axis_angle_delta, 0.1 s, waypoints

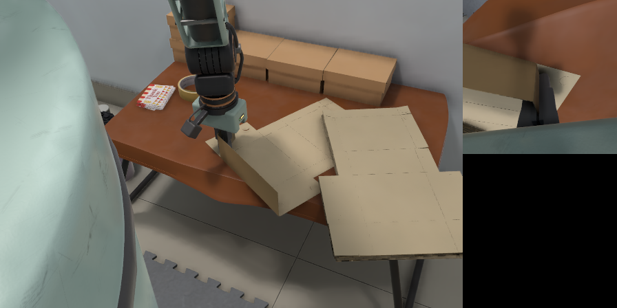R 617 3 -6, 4 -3 -100, 21 98 -2, 0. Camera -5 -232 579, 71 25 -66, 29 -96 -6

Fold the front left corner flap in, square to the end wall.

position: -0.4 -0.9 -0.1; rotation: 0.04 -0.03 -1.00 29.8; gripper: 0.0
